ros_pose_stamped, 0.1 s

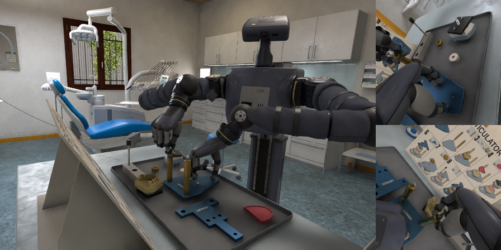R 553 -60 113, 0 0 -100, 100 8 0, 0, tips 5 35 124, 22 55 125, 6 44 69, -10 42 62, -22 41 56. L 468 9 33, 0 0 -100, -49 87 0, 40, tips 15 -20 125, 24 -74 125, 7 -74 125, -9 -40 66, -22 -39 59. Camera 1031 389 330, -76 -61 -20, -63 77 3
right_pose: {position: {x: 0.5531, y: -0.0602, z: 0.1125}, orientation: {x: -0.677, y: -0.736, z: 0.000, w: 0.000}}
right_gripper: {position: 0.0000}
right_thumb: {thumb_x: 0.0050, thumb_y: 0.0354, thumb_z: 0.1237}
right_index: {index_x: 0.0219, index_y: 0.0547, index_z: 0.1249}
right_middle: {middle_x: 0.0064, middle_y: 0.0438, middle_z: 0.0691}
right_ring: {ring_x: -0.0098, ring_y: 0.0415, ring_z: 0.0619}
right_little: {little_x: -0.0219, little_y: 0.0408, little_z: 0.0561}
left_pose: {position: {x: 0.4677, y: 0.0086, z: 0.0325}, orientation: {x: -0.253, y: 0.968, z: 0.001, w: 0.002}}
left_gripper: {position: 0.0396}
left_thumb: {thumb_x: 0.0150, thumb_y: -0.0198, thumb_z: 0.1247}
left_index: {index_x: 0.0239, index_y: -0.0744, index_z: 0.1254}
left_middle: {middle_x: 0.0068, middle_y: -0.0744, middle_z: 0.1254}
left_ring: {ring_x: -0.0095, ring_y: -0.0404, ring_z: 0.0660}
left_little: {little_x: -0.0217, little_y: -0.0393, little_z: 0.0592}

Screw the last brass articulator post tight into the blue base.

right_pose: {position: {x: 0.5547, y: -0.0616, z: 0.1120}, orientation: {x: -0.679, y: -0.734, z: 0.001, w: 0.001}}
right_gripper: {position: 0.0005}
right_thumb: {thumb_x: 0.0185, thumb_y: 0.0445, thumb_z: 0.1214}
right_index: {index_x: 0.0185, index_y: 0.0454, index_z: 0.1211}
right_middle: {middle_x: 0.0064, middle_y: 0.0438, middle_z: 0.0682}
right_little: {little_x: -0.0217, little_y: 0.0408, little_z: 0.0562}
left_pose: {position: {x: 0.4676, y: 0.0095, z: 0.0208}, orientation: {x: -0.253, y: 0.967, z: -0.001, w: 0.000}}
left_gripper: {position: 0.0378}
left_thumb: {thumb_x: 0.0161, thumb_y: -0.0209, thumb_z: 0.1248}
left_index: {index_x: 0.0241, index_y: -0.0742, index_z: 0.1255}
left_middle: {middle_x: 0.0058, middle_y: -0.0744, middle_z: 0.1254}
left_ring: {ring_x: -0.0095, ring_y: -0.0404, ring_z: 0.0662}
left_little: {little_x: -0.0215, little_y: -0.0394, little_z: 0.0590}
